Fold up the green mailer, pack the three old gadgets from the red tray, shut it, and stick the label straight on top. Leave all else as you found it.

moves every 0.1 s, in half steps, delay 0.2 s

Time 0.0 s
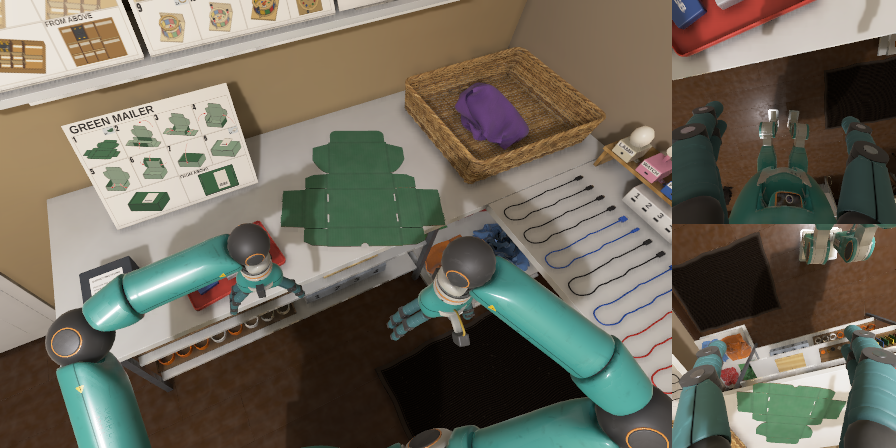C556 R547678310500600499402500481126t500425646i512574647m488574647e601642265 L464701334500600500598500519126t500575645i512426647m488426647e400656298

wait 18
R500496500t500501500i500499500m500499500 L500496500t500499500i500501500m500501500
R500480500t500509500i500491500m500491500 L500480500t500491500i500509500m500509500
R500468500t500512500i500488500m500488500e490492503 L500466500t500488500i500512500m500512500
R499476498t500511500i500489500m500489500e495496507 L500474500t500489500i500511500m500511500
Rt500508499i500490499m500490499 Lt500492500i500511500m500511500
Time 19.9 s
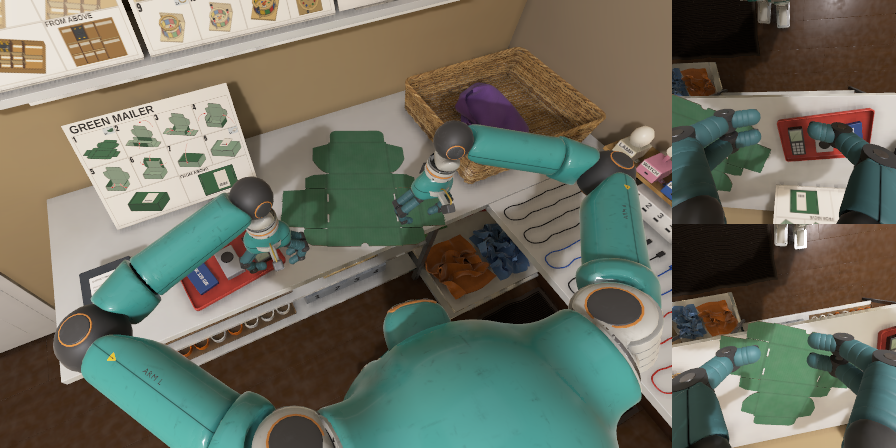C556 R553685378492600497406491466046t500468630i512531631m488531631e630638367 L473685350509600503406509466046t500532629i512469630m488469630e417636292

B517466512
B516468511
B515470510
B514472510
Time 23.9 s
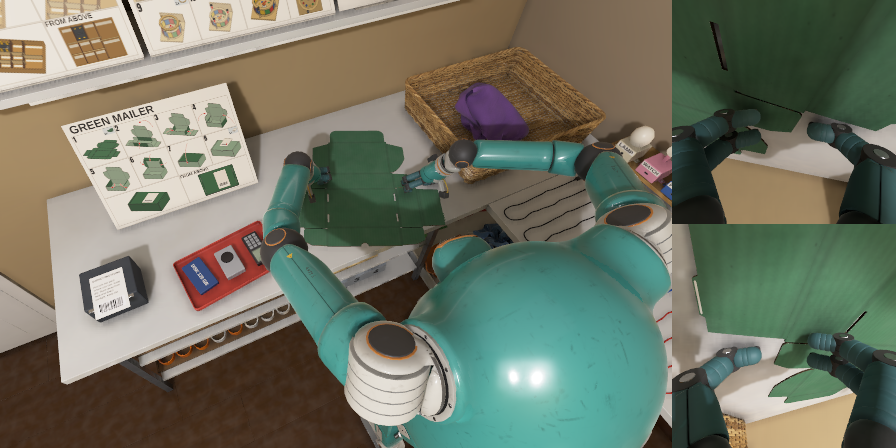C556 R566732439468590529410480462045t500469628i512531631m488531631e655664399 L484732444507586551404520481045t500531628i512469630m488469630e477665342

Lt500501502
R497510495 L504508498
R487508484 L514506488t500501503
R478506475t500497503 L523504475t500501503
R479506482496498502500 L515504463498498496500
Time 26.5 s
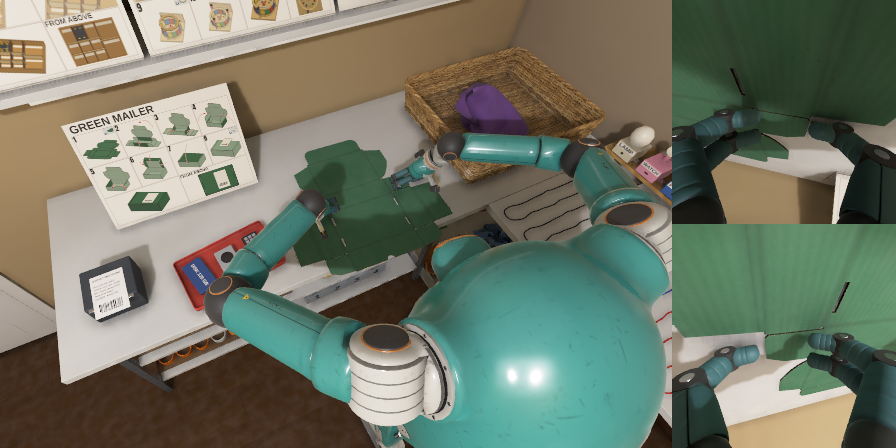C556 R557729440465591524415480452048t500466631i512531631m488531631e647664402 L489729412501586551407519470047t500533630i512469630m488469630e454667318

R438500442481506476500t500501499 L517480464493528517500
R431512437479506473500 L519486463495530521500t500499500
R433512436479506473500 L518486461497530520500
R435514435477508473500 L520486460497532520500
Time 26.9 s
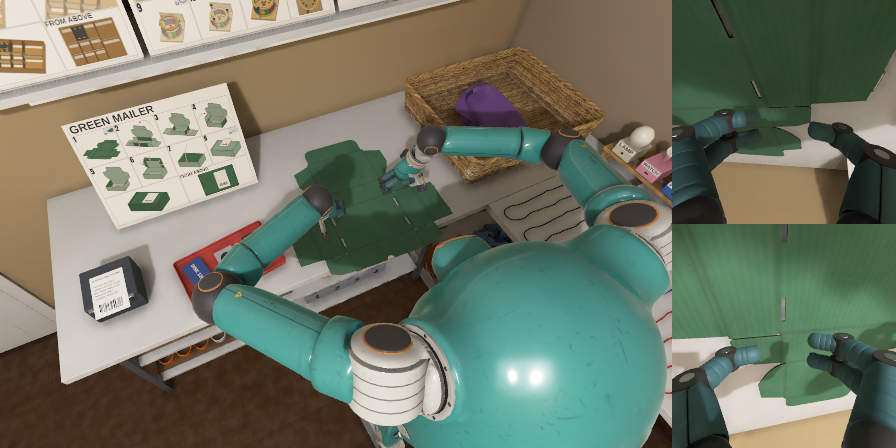C556 R547725430479597514411487457046t500467630i512531631m488531631e635660406 L492721405500588548401507487046t500533629i512469630m488469630e451661317

R441514438480506474500 L521488462494530519500
R464520460487504484500 L523490461494530519500
R486526487 L523488461495530521500
R500528500 L522488459495530521500
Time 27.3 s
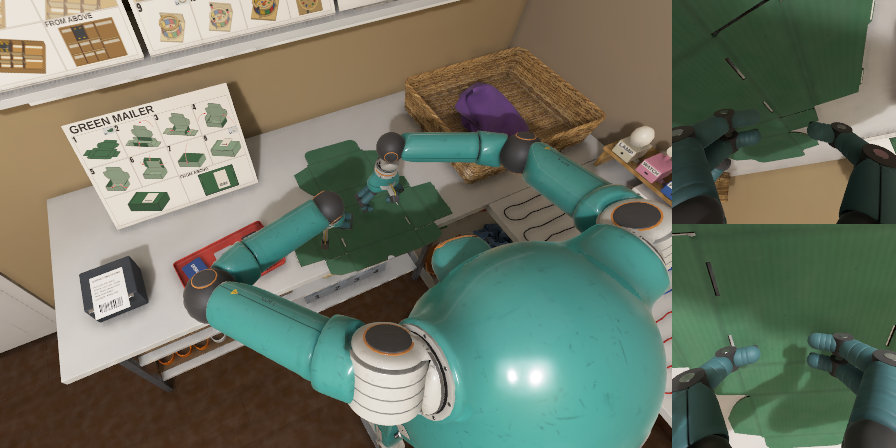C556 R534727416499600501408500462046t500467630i512531631m488531631e611661404 L497718397497589546401492510045t500532629i512469630m488469630e449656316

R502528499 L523486461495530521500
R502528499 L520488460495530521500
R500526500 L520488460494530519500e500476509
R500524500 L522488464494530519500e502476512
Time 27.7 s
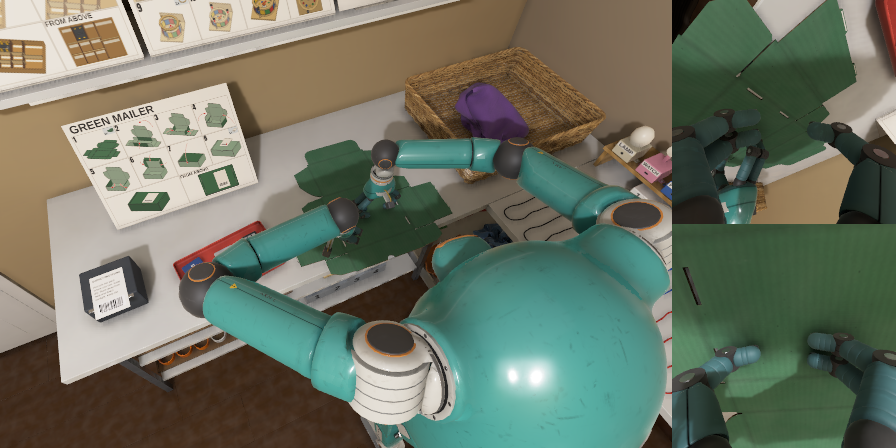C556 R534733415500600500407500463046t500468630i512531631m488531630e607664403 L502715388493589544408477533045t500532629i512469630m488469630e448652317

R503522501t500501501 L523492466494530519500
R503522501499500498500 L525500469495530521500
Rt500502502 L527502475497530520500
Ri500502502m500502502 L532508479497530520500
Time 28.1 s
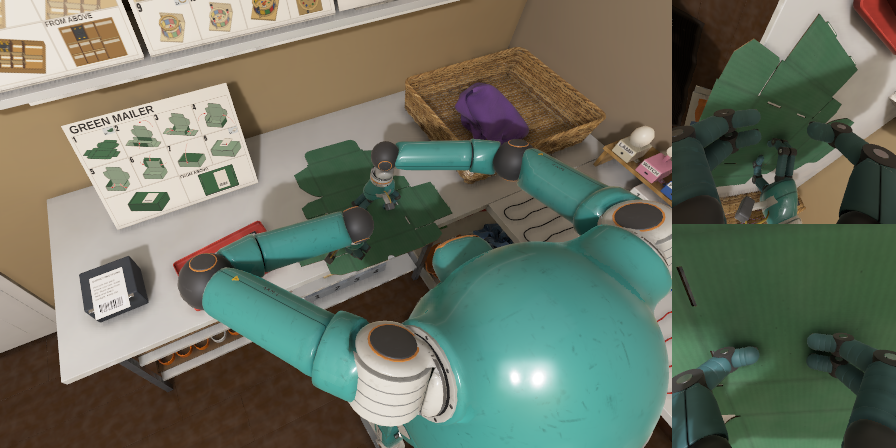C556 R534733415499600500407500463046t500467628i512530629m488530629e607664402 L507713379490590543423466553045t500532629i512469630m488469630e449648319

Rm500502503 L534514483495530521500
Rt500503503i500502503 L536520486495530521500
Rm500502503 L536522488497530520500
Ri500502503 L536522488496530518500
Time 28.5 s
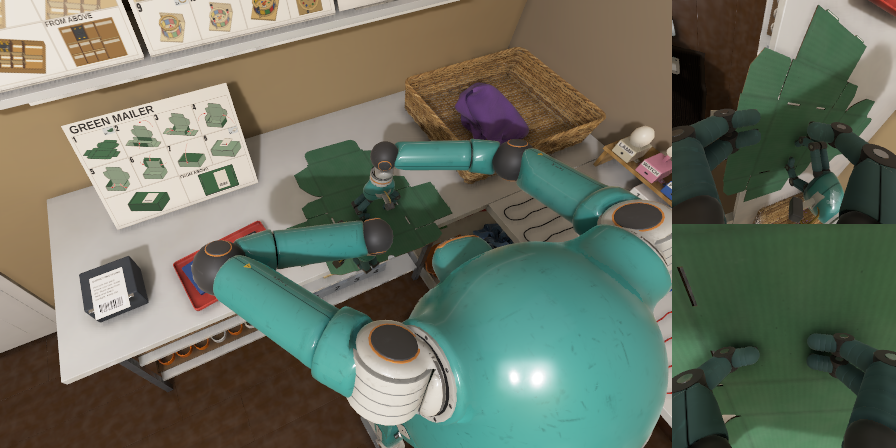C556 R534733415500600500407500463046t500467628i512530629m488530629e607664402 L515715374486589543443457570045t500532629i512469630m488469630e453648325

Ri500502503m500502503 L533520490496528518500
Rt500503503 L520512494497516513500
Ri500502503
Rm500502503
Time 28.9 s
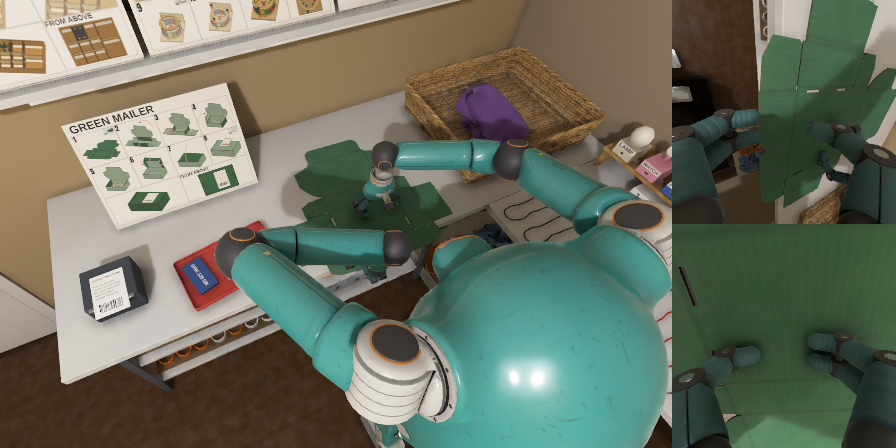C556 R534733416500600500407500463046t500468629i512531630m488531630e607664402 L523720372482588544467453582045t500532629i512469630m488469630e461651334

Ri500502503m500502503
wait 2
L498500505
Rm500503503
L497502504
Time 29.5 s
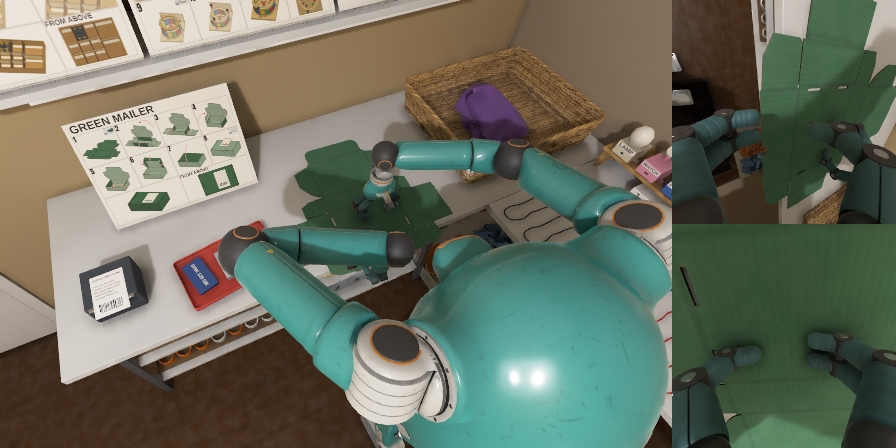C556 R534733416500600500407500463046t500468630i512531631m488531631e607664402 L522720371482588544467453582045t500532629i512469630m488469630e461651335

L497502504
hold
Ri500503502
L499516503504502500500
Rm500503502 L498544501513502504500
Rt500501501 L498564501520500508500
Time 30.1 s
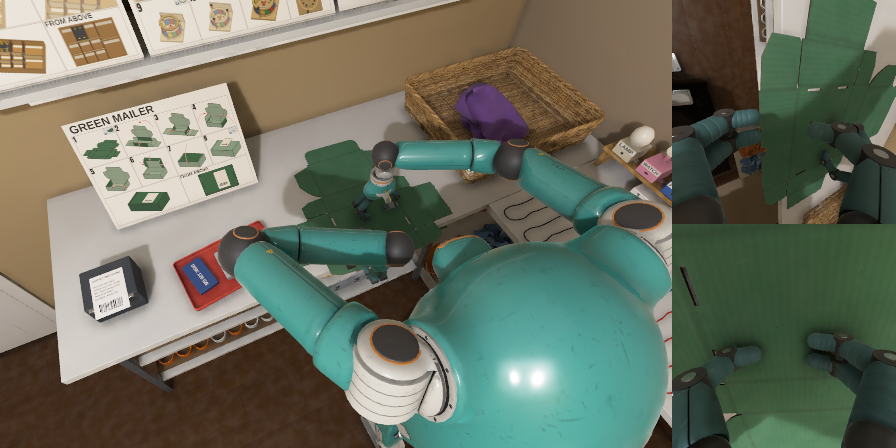C556 R534733416500600500407500463045t500468630i512531631m488531631e607664402 L522720372482588544467452581045t500532629i512469630m488469630e461652334

L498568501520500508500
Rm500503502 L497552506516500505500
L492526520508500503500
L488508529
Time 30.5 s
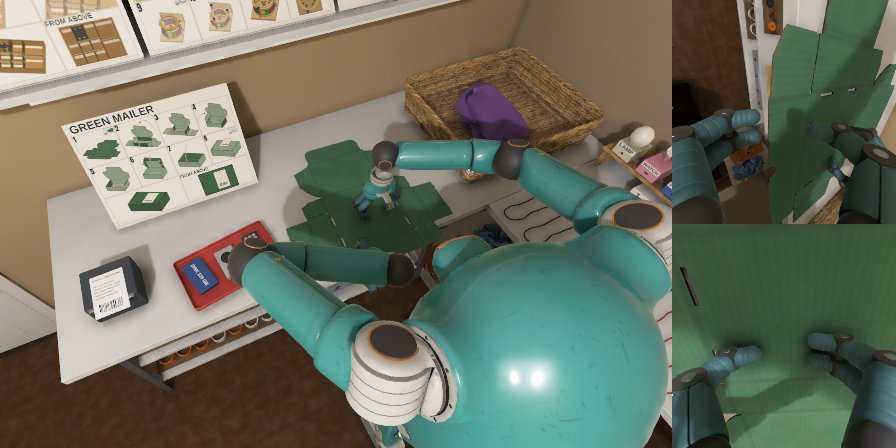C556 R534733416500600500407500463046t500468629i512531630m488531630e607664402 L522732372478581554470442575045t500532629i512469630m488469630e464662333

L487500531
L490492523
Rt500501502m500504503 L493480513
L497470508
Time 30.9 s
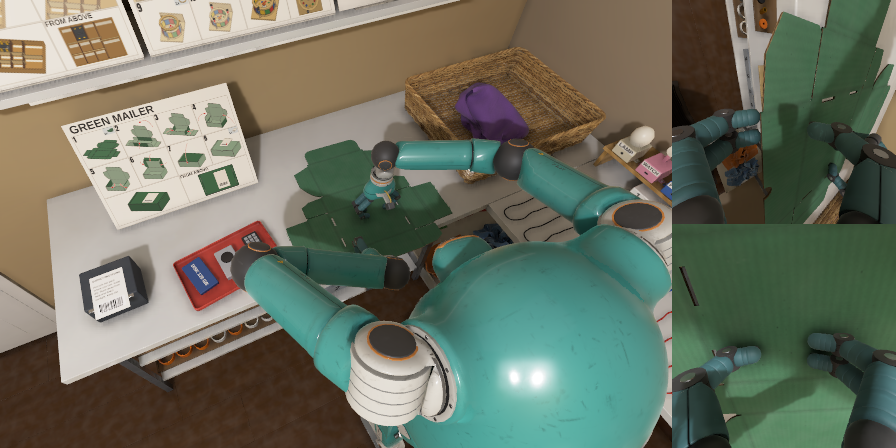C556 R534733416499600500407500463046t500468629i512531630m488531630e607664402 L520735377477579557470438573045t500532629i512469630m488469630e465663333

L497466511
L496468513
L493470517495500498500
L491472522491500496500i500503499m500503499
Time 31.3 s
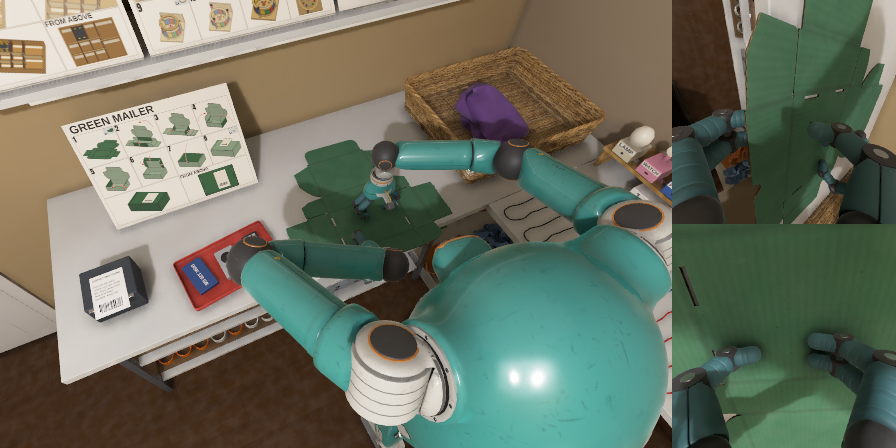C556 R534733416499600500407500463046t500468629i512531630m488531630e607664402 L519729379477579557470439573047t500532629i512467631m488467631e463659334

Ri500503503 L489474531488500495500i500505499m500504499
Rt500500502 L488476533487500496500m500505499
L490482532488500495500i500506499m500506499
L490488532488498495500m500507499
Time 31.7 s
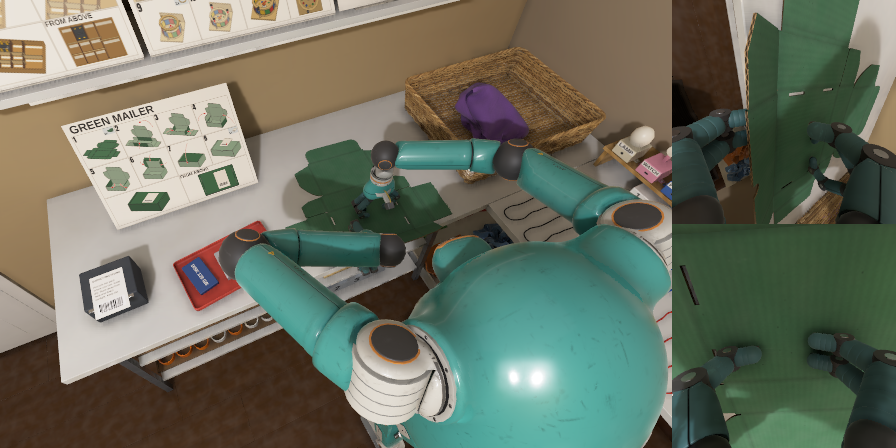C556 R533733416499600501407500463045t500469630i512531631m488531631e607664402 L517723383479583551469445577049t500532629i512466631m488466631e461650334

Rt500499502 L489490531489498497500i500506498
L490494532489500497500
L488500533488500495500i500505498
L486502534487500493500i500505499m500505498
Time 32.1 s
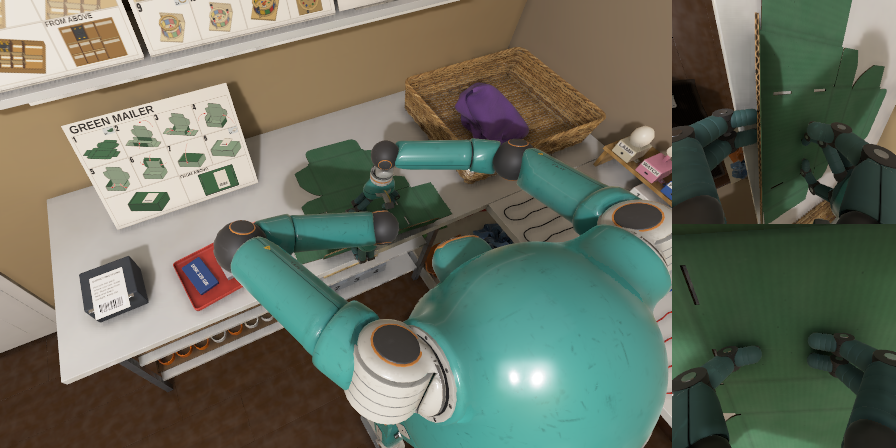C556 R533733416499600501407499463045t500469629i512531631m488531631e607664402 L515721387481587545468451581046t500532629i512468631m488468631e460647335

L487504536487500493500
L488506533487498496500
Rt500498501 L488510529487498496500m500505499
L489514526487500496500
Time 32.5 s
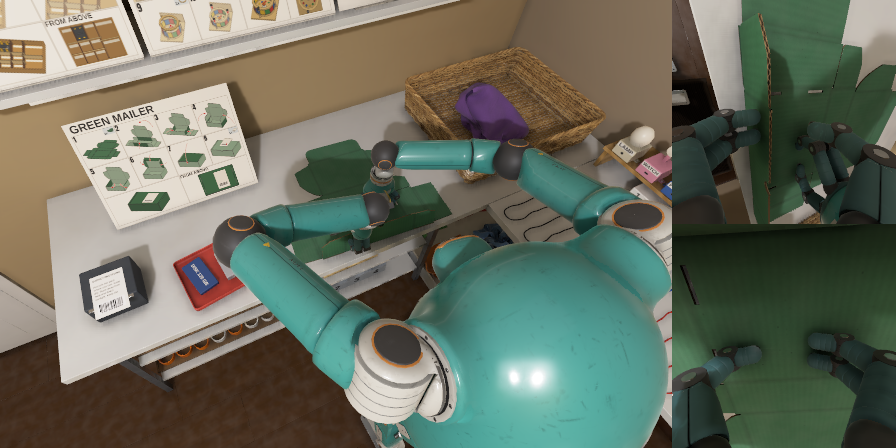C556 R533733416499600501407499463045t500469629i512531631m488531631e607664402 L513721393486592537466461585045t500532629i512470630m488469630e461645336

L488516524488500495500i500502500
Rt500498502m500505502 L490518523488500495500m500503500
L490522521489500497500m500502500
L492504515492500497500i500500501
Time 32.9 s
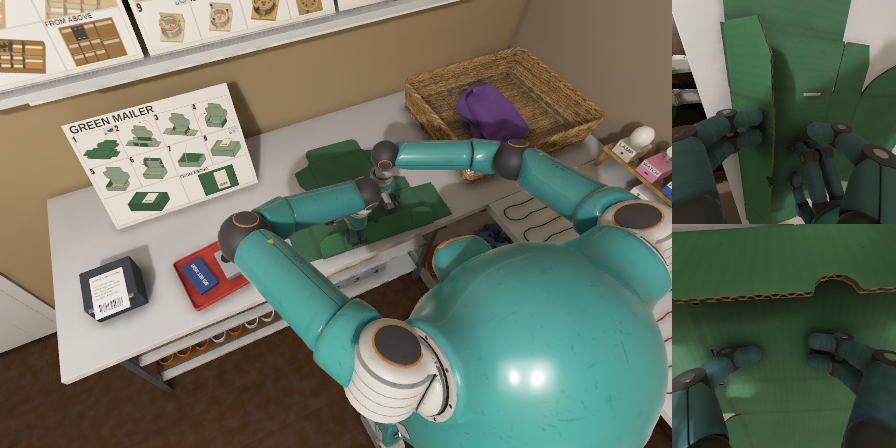C556 R533733416499600500407499463045t500468629i512531631m488530631e607664402 L512723398489596527465470589043t500532629i512471630m488471630e463644338

L495474512494498497500m500502501
L494448510492498497500m500502501
Ri500504502 L496436502492500497500i500501500e497456504
L500450500495500498500i500499500m500499500
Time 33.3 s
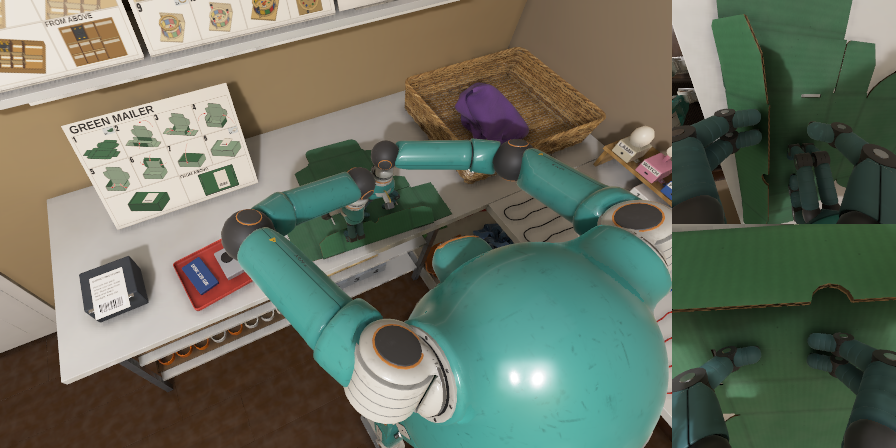C556 R533733416499600500407499463045t500468629i512531630m488531630e607664402 L511721400492598521464478591045t500532629i512470631m488470630e464644339

Rm500506503 L500478500m500498500
Ri500504503 L498498501497500499500
L498502501i500499500
Lm500499500
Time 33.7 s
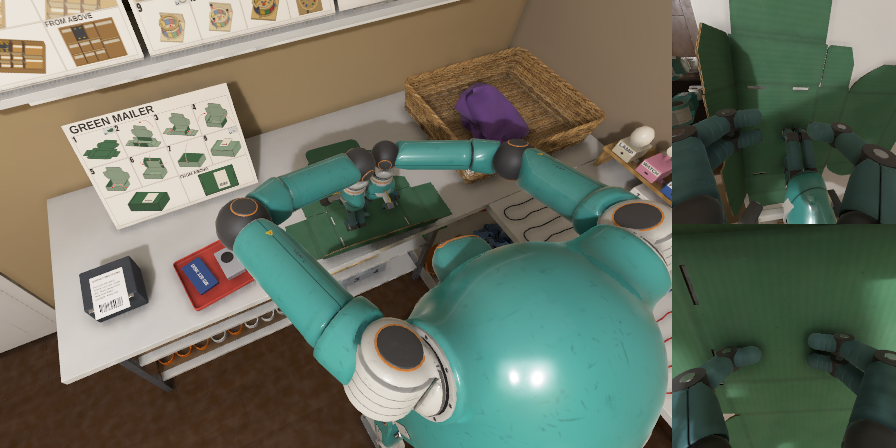C556 R533733416499600500407499463046t500468629i512531630m488531630e607664402 L511711400493598517464482591044t500532629i512470631m488471630e463637339

hold
R504514498 L493502508501492497500
R504496498 L481504516502476495500
R496474505502498499500t500498502 L473504523501466493500
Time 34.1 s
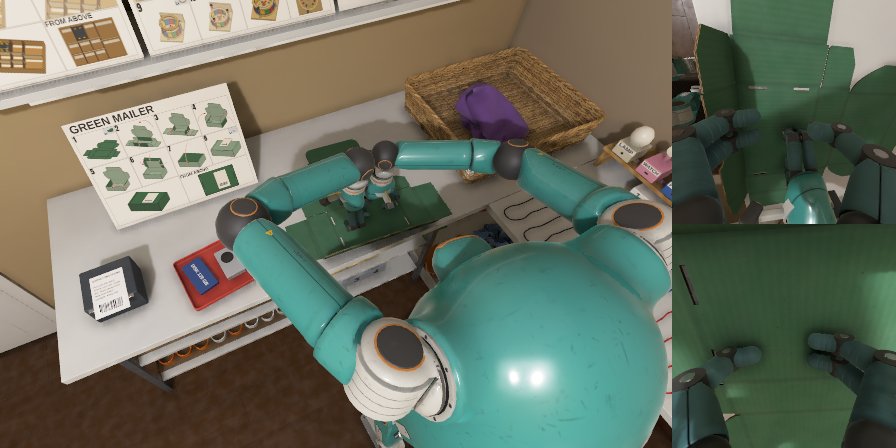C556 R533733416499600500407499463046t500468629i512531630m488531630e607664402 L511711400494598516464483592045t500532629i512469631m488469630e463637339

R484452517507496505500i500502501m500502501 L472502524502466490500
R472448533514496509500t500503499i500496498m500495498 L473504521502466490500
R462464544519494510500t500501499i500497498m500495498 L473508521503466492500
R455476553521494514500t500502499i500497500m500497500 L473508523503466492500
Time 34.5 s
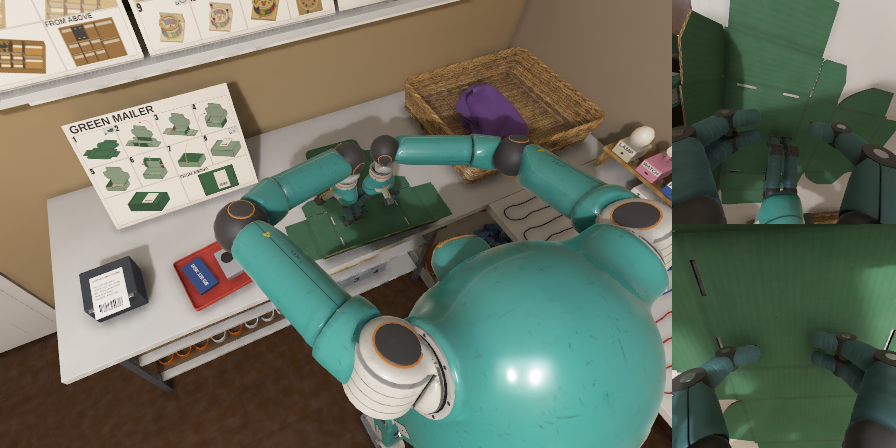C556 R532727418498600503407499462051t500467631i512534633m488536633e607662404 L506711404496599516444484581045t500532629i512469631m488469630e462638338

R453478556522494516500t500504498i500497500m500496500e482482500 L473506523501466493500
R464484543518494513500t500507497i500495499m500495499 L473506523500466491500
R483494520510498506500t500507497i500493497m500493497 L473506523502466490500
Rt500496501i500502499m500502499 L472506524503466492500
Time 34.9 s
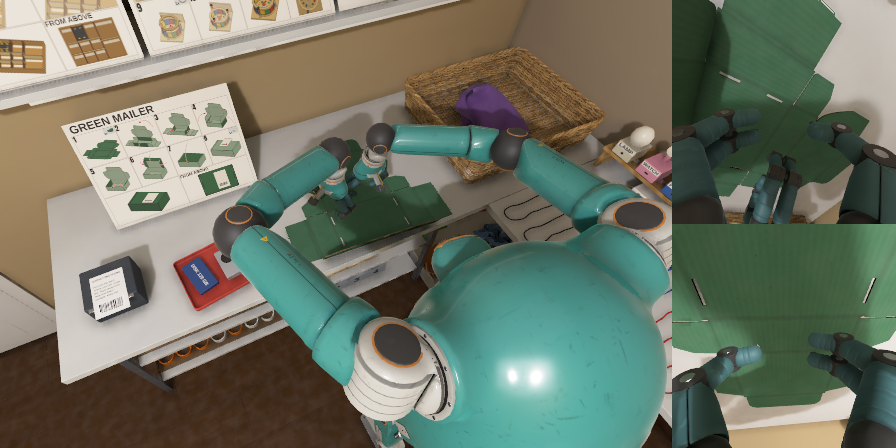C556 R522720429487598517410496458044t500470630i512531632m488531632e603657404 L499712409498599517424487564045t500532629i512469631m488469630e462640338

Ri500504500 L473506523503466492500
L473506523503466492500
L473506521503466492500e504502503
L473504521503466492500
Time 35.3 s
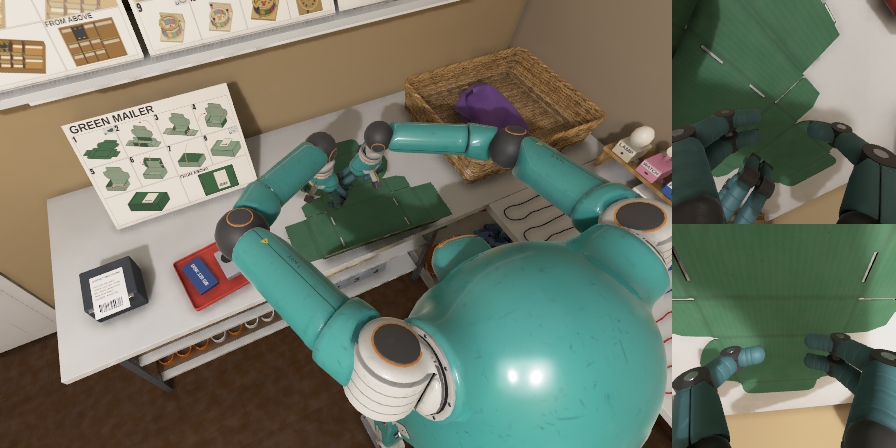C556 R520719432484596521410495457041t500471629i512529630m488529630e602656404 L493713414500598518409493541045t500532629i512469631m488469630e462642337

R500502500 L472504524503466492500
L473508523502466490500
L473506523502466490500
L473504523503466492500
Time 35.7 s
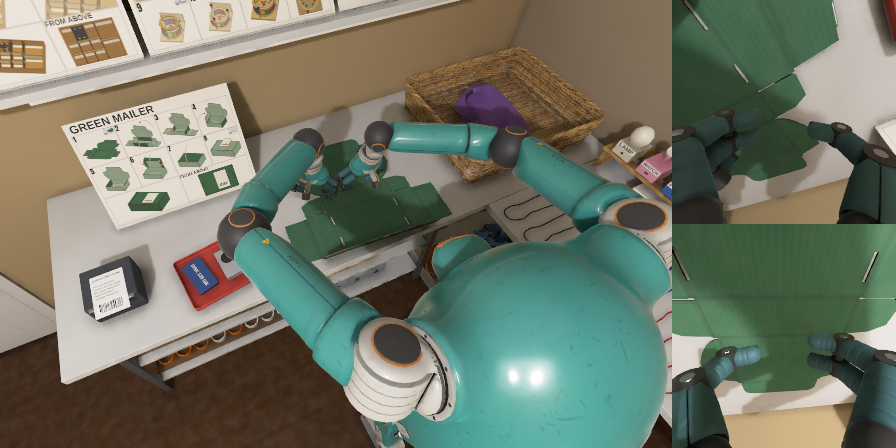C556 R520719432484596521410495457046t500468630i512531630m488531631e602656404 L487713419502598520401498516045t500532629i512469631m488469630e463643338

L473504521501466493500
L473506521501466493500
L473504523503466492500
L472504524503466492500
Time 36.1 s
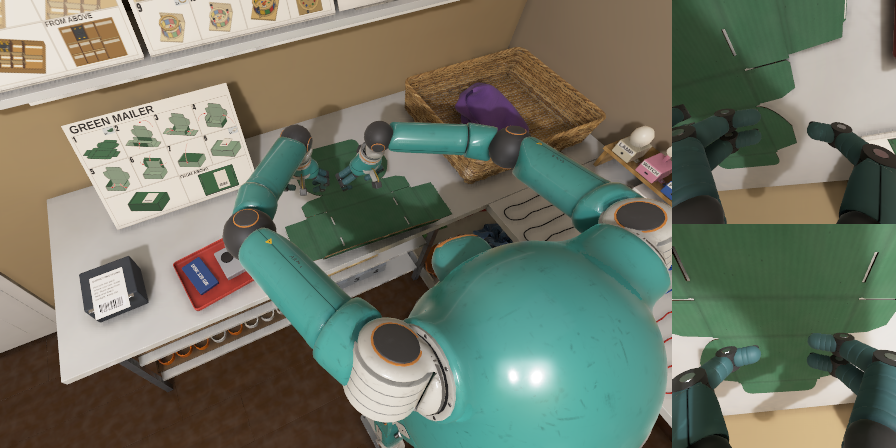C556 R520719432484596521410495457046t500468630i512531630m488531631e602656404 L481714424503598521401505491045t500532629i512469631m488469630e465645339

L473504523503466492500
L480504517502474495500
L490502507501488497500
hold
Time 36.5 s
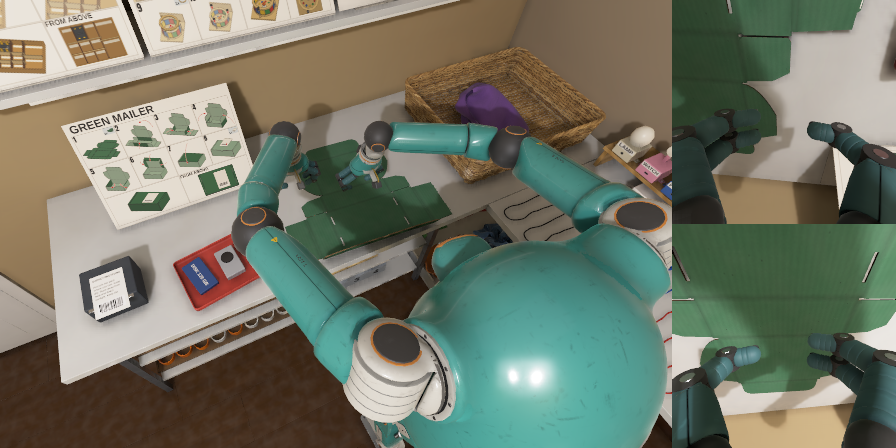C556 R520719432484596521410495457046t500468630i512531630m488531631e602656404 L475715429504597524407512465045t500532629i512469631m488469630e468647342

hold
L500502500
hold
R500502500
R500504500
hold
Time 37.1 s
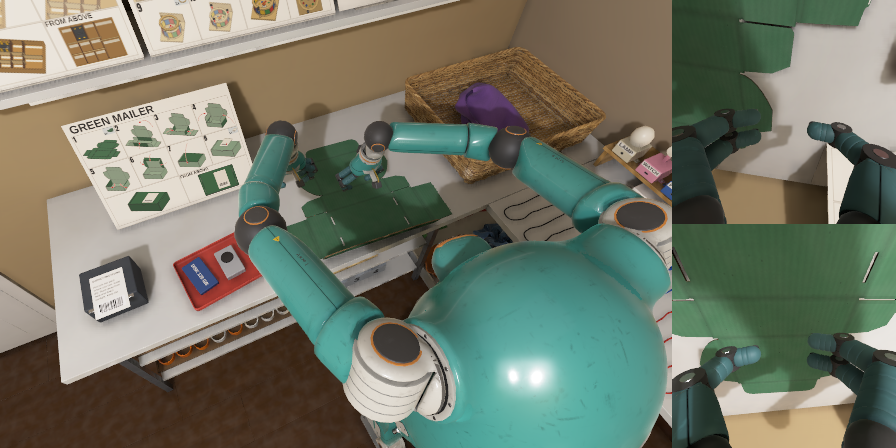C556 R520719432484596521410495457046t500468630i512531630m488531631e602656404 L474715430504597524409514460045t500532629i512469631m488469630e469647342

hold
hold
B504501496
B515504485
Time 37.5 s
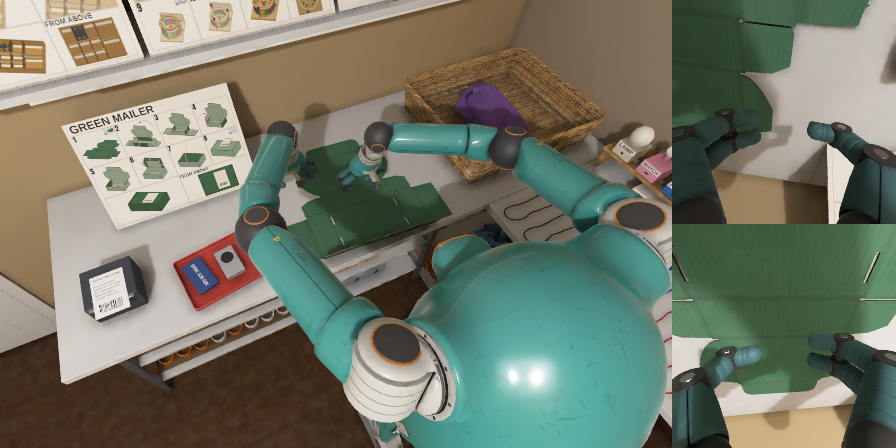C556 R520719432484596521410495457046t500468630i512531630m488531631e602656404 L474715430504597524409514460045t500532629i512469631m488469630e469647342

B526506473
B529506470
B520504480
R503498496
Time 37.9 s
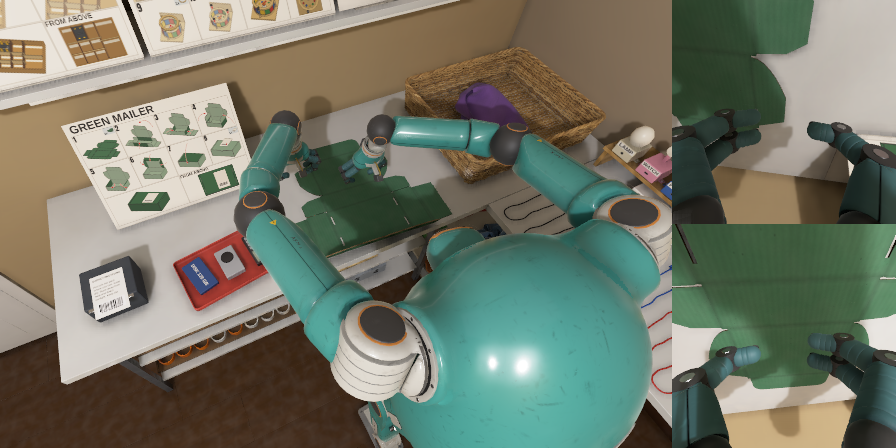C556 R523719440486596522408495462046t500468630i512531630m488531631e603656407 L477714441505597524407514466045t500532629i512469631m488469630e467647351

hold
hold
hold
hold
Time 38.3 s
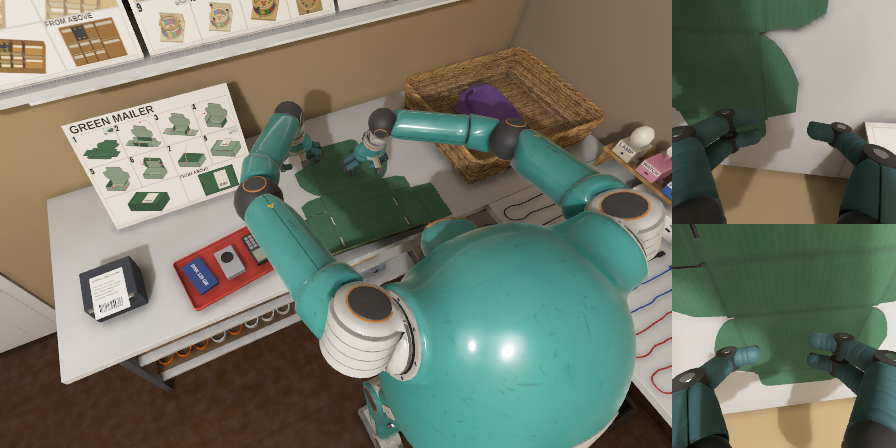C556 R524719444486596523407495464046t500468630i512531630m488531631e604656410 L478714446506597524406514468045t500532629i512469631m488469630e466647359

hold
hold
hold
hold
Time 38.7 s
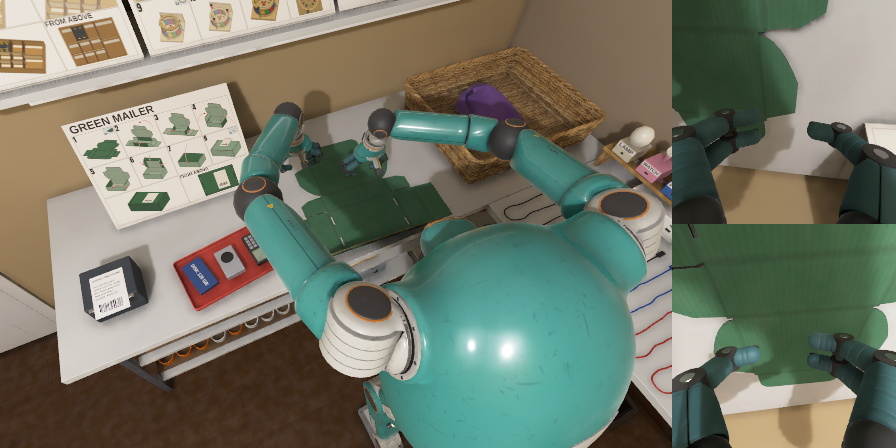C556 R524719444486596522407495464046t500468630i512531630m488531631e604656410 L478715446506597524406514468045t500532629i512469631m488469630e466647359

hold
R501542502 L501528502
R501578502 L503558501
R501572502 L501572502
